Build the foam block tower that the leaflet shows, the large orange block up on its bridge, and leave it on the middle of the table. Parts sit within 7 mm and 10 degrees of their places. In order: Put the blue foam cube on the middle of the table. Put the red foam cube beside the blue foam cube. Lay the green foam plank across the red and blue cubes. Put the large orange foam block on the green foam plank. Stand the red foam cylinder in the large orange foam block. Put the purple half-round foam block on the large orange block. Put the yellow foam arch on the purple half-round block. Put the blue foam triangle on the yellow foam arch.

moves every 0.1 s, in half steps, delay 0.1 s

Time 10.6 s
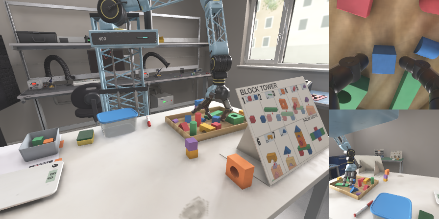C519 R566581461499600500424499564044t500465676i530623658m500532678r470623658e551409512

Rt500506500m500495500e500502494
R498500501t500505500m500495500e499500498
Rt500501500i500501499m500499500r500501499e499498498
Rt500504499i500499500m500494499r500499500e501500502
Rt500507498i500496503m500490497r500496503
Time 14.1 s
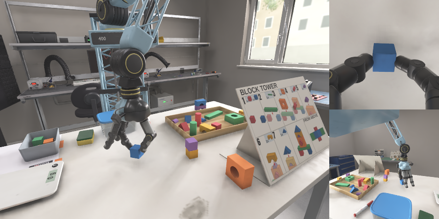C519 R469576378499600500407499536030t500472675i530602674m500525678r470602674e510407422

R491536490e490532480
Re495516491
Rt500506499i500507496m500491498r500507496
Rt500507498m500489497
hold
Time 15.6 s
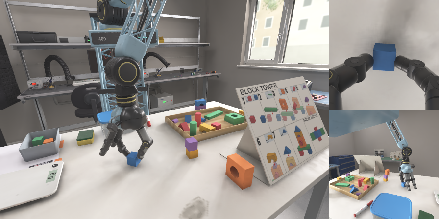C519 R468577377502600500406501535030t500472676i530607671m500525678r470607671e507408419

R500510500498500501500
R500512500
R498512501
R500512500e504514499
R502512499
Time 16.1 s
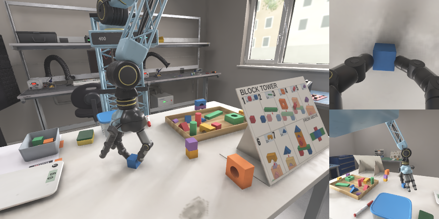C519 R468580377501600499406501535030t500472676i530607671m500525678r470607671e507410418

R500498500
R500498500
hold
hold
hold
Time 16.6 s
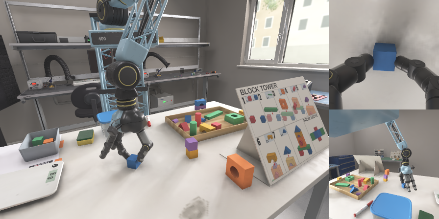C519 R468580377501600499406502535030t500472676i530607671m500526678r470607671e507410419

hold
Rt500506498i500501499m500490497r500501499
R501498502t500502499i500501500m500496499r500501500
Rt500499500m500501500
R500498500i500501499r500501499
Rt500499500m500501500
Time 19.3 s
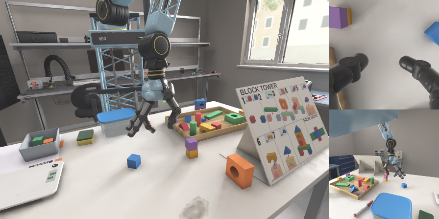C519 R496560396504600494408502462047t500464676i530616665m500534678r470616665e519385443

R551490537496460501500
R553492536494460502500
R553496538494460500500i500505496r500505496e533496553
R553498538494460500500i500505496r500505496e536502556
R553500536494460502500i500505496r500505496e536504556
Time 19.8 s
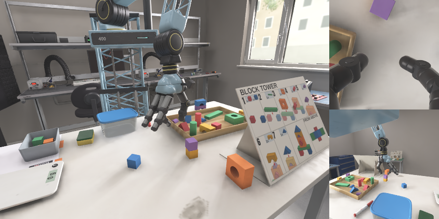C519 R509558405507599492427499432047t500464676i530620662m500534678r470620661e526384455

R553500536494460502500i500504496r500504496e534504557
R553500538494460502500e533504559
R553500538494460502500i500503497r500503497e531506562
R553502538494460502500i500505496
R551504537494460502500r500503497
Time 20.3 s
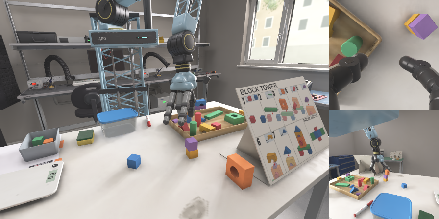C519 R521558413508599489452495413047t500464676i530621660m500534678r470621660e533385467

R551506537492460502500i500503497r500504496
R553510536493460504500
R553512538493460504500
R553512536493460504500
R548514535492460502500
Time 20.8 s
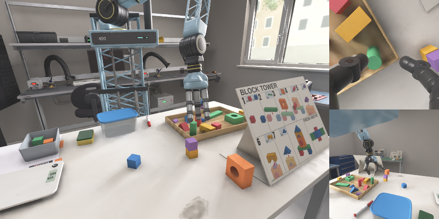C519 R535560422509599487485488402047t500464676i530625657m500534678r470621660e540388482

R551516537492460502500
R551520537493460504500
R550520535493460504500
R548522534493460504500e522542566
R550522535492460502500
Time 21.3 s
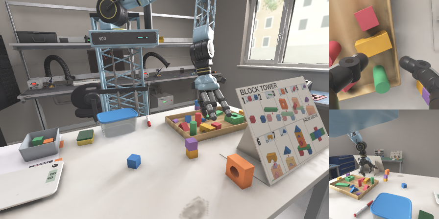C519 R549565432511598484524482405047t500464676i530625656m500534678r470621660e547397501

R549522537493460504500
R546520534491464505500
R540518528493468504500
R529514520494476502500
R516506510
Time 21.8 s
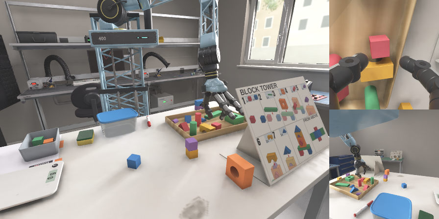C519 R560570440512598482553478418047t500464676i530625656m500534678r470621660e550405514

R503502503
hold
hold
R498524499
R498548499500498500500
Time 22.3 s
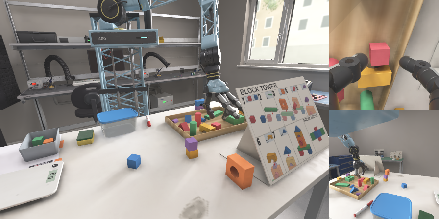C519 R561570441513597482555478420047t500464676i530625656m500534678r470621660e550405515

R498558499
R500546500t500502500m500499500r500503497
R498528501t500505500m500495500
R499512498
Rt500505500m500495500r500504496
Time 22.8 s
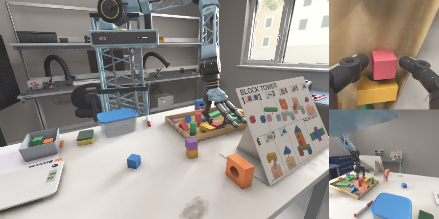C519 R561581440513598482556478420044t500465676i530625656m500533678r470621661e553416515

R501498498t500505500m500495500
Rt500501500i500499501m500498500
Rt500504499i500496503m500494498r500503498
Rt500507498i500493506m500490497r500499501
Rt500508498i500493506m500489497r500494505
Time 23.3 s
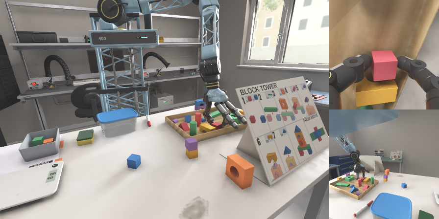C519 R561581440513597482556478420033t500470676i530622659m500526677r470621660e553416515

Ri500492506r500491507
R499484498t500508498i500492506r500491507
R499456498i500492506r500493505
R490430495500498500500i500492505r500495503
R471416488500492500500i500492505m500490497
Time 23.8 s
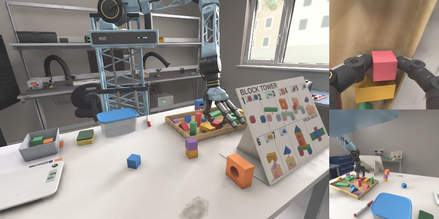C519 R561576440513597482556478420031t500472676i530611668m500526677r470610669e551409515

R445420477501486502500i500492505r500497502
R422432465501482504500i500492505r500494503
R404452458499482504500i500493504e495486491
R394470453499482502500e504512484
R389488452499480502500r500495502e510532472
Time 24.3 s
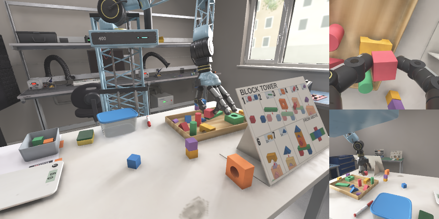C519 R544559433514598483566478429031t500472676i530599675m500526677r470602673e549401514

R388496448501480502500i500498501r500495502e512540457
R388500448501482504500r500495502e511548448
R389500450501482502500r500496502
R389500452499482502500
R387502451499480502500
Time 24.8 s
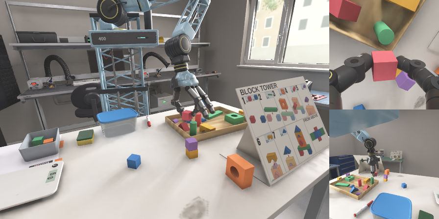C519 R520558422515598485577479440031t500472676i530597676m500526677r470596675e551410504

R389504450501480502500
R387512451501482502500e498566411
R394528453499482502500
R404550458499482502500
R421566466498482501500
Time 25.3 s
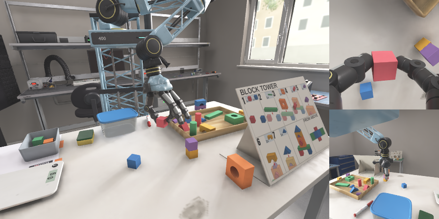C519 R490562409515598487587481455031t500472676i530597676m500526677r470595676e550430479

R440576474500484500500
R459570483500488500500e486588460
R476558491498492501500e489566478
R491536497498496501500e493540492
R496516499e498518499
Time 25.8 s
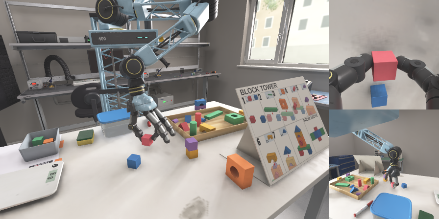C519 R478578404516598489592481465031t500472676i530597676m500526677r470595676e547448469

Re501506502
hold
hold
R500508500
R499516498500498500500
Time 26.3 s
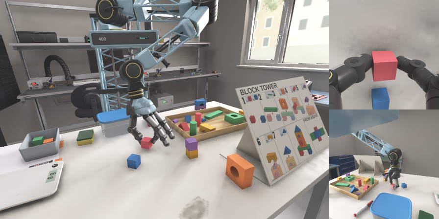C519 R478580404516598489592481466031t500472676i530597676m500526677r470595676e546450468

R500518500
R500514500t500506498m500492498
R500510500t500502500m500497500
Rt500499500m500501500
R500502500
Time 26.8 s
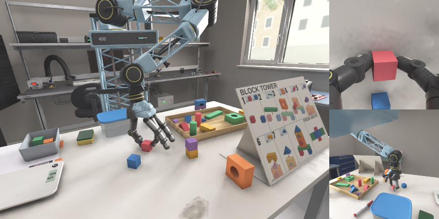C519 R478583404516598489592481466032t500471676i530597676m500526678r470595676e546452468

Rt500499500m500501500
Rt500499500
Rt500497500m500503500
Rt500492500i500509495m500507500r500510495
Rt500493500i500516491r500519490
Ri500516490r500519489
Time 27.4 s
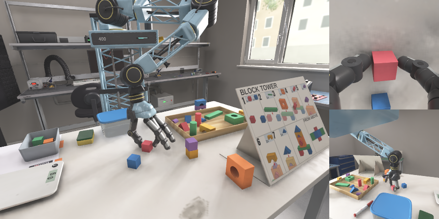C519 R478584404516598489592481466043t500466676i530602674m500532678r470600674e546453468

Ri500513491r500515490
R498486501t500498500r500511491
R498458501t500498500i500507494r500510491
R512436511502504499500t500499500i500506495r500505496
R534434529504510499500r500505496e519424540
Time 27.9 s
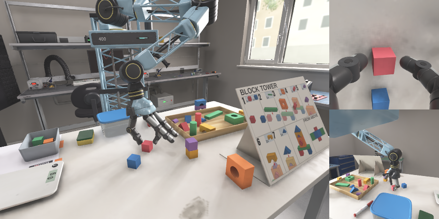C519 R478577405516598489592481466049t500462676i530615665m500535678r470620661e547446469

R556442548506516500500t500501500i500506495e522418564
R572450564506520500500
R580456570506520500500i500505496
R581462574506520500500i500505496
R583468575509520501500i500505496e504412589
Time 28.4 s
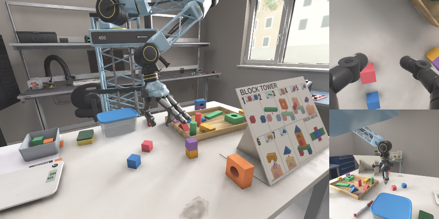C519 R493565418515598491586482452049t500463676i530619662m500535678r470625657e551429483

R584476577509520501500i500505495
R586482576507520502500
R586488576506520500500i500504496
R587494578506520500500i500503497
R587498578506520500500i500503497
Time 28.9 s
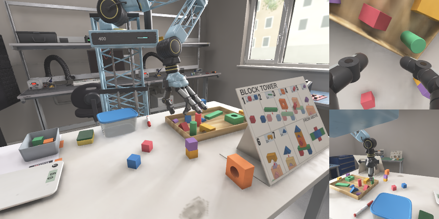C519 R515560437513599494576486436048t500463676i530621661m500535678r470625657e551408504

R588502578507520502500e485448555
R586506576507520502500i500503497e485458546
R586512576507520502500i500503497e486466538
R584520577506522500500i500503497
R583526575506520500500i500506494
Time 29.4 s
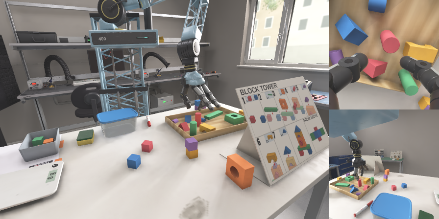C519 R539563458511599497561491421048t500463676i530618663m500535678r470625657e547395519

R583532575506520500500
R580534570507520502500
R572534564504518501500
R557528551504514501500e504510507
R544522541504510501500
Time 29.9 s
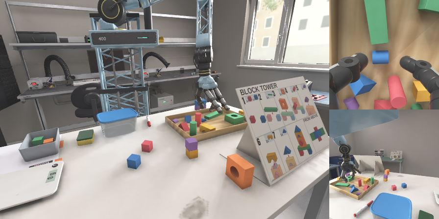C519 R556570473509600500549495413048t500463676i530619662m500535678r470625657e546395520

R528512525502508499500
R512506511
hold
hold
hold
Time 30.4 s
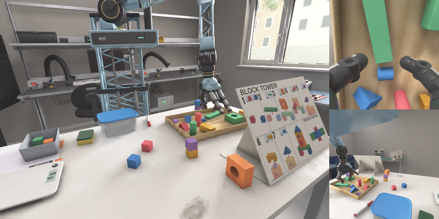C519 R561573478509600500545496411048t500463676i530619662m500535678r470625657e547397521

hold
hold
R501514502
R503530503500502500500
R503542503501504502500
R502542501
